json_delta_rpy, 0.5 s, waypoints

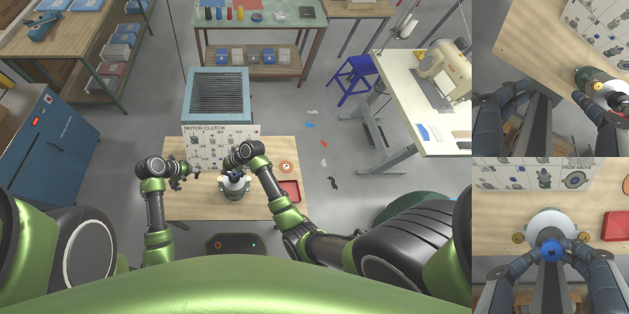R 428 11 990, 0 -1 -100, 9 -100 1, 23, tips 0 -20 145, 12 21 146, -12 20 146. L 376 213 1039, 0 0 -100, 50 -87 0, 66, tips 0 42 145, 12 -41 147, -12 -41 147. Base. Head 0 63. Camera 96 1 1824, 45 0 -89, 0 -100 0

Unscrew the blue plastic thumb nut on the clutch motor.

{"right": {"position": {"x": -0.6, "y": 0.3, "z": 1.4}, "rotation": {"roll": 0.3, "pitch": 0.3, "yaw": 41.9}, "grip": 0.06, "thumb": {"thumb_x": 0.0, "thumb_y": 20.4, "thumb_z": -8.8}, "index": {"index_x": 0.0, "index_y": -15.8, "index_z": -5.2}, "middle": {"middle_x": 0.0, "middle_y": -15.0, "middle_z": -5.2}}, "left": {"position": {"x": -0.1, "y": -0.1, "z": 0.0}, "rotation": {"roll": 0.0, "pitch": -0.1, "yaw": 0.0}, "thumb": {"thumb_x": 0.0, "thumb_y": 0.1, "thumb_z": 0.2}, "index": {"index_x": 0.0, "index_y": -0.4, "index_z": 0.1}, "middle": {"middle_x": 0.0, "middle_y": -0.4, "middle_z": 0.1}}, "base": {"forward": 0.2, "left": -0.2, "turn_left": 0.0}}
